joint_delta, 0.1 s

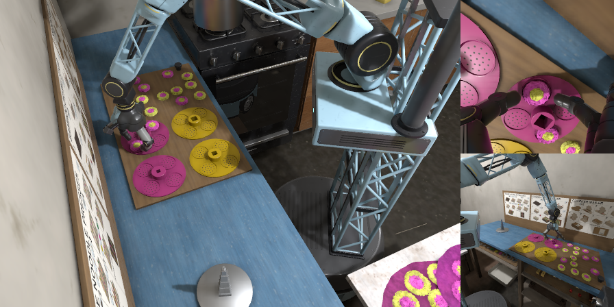R joints -17 55 -11 94 15 30 27, 769 112 35, 4 -2 -100, 88 -47 4, 56, tips 0 -40 164, 30 124 158, 0 39 166, -30 125 157. Torso joints 585. Base. Camera 294 915 947, 11 -66 -75, -99 -15 -1

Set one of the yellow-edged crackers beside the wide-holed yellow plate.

R515487497491494522489499t500500500i500501499m500500500r500500500 B500500500
